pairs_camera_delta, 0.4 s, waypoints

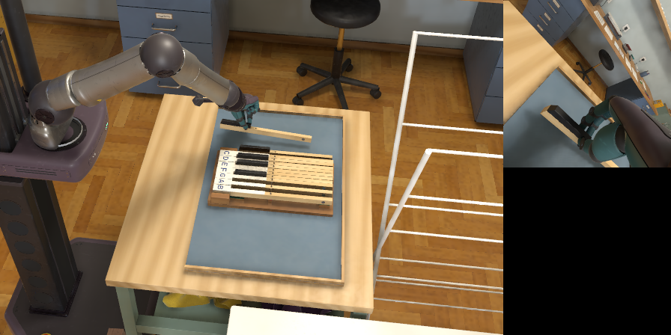R -18 -137 2056, 23 71 67, 18 -71 69, 6, tips 15 37 124, 25 57 126, 6 58 125, -10 40 60, -21 40 54. Base. Camera 1456, 2 -70 -72

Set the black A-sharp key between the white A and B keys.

position x=+1 y=-32 z=-33 rotation rx=-0.5 ry=+1.1 rz=-1.1 grip=-6 thumb thumb_x=+3 thumb_y=+24 thumb_z=-10 index index_x=-3 index_y=-13 index_z=-5 middle middle_x=+0 middle_y=-11 middle_z=-5 ring ring_x=+0 ring_y=+1 ring_z=-3 little little_x=+0 little_y=+1 little_z=-2
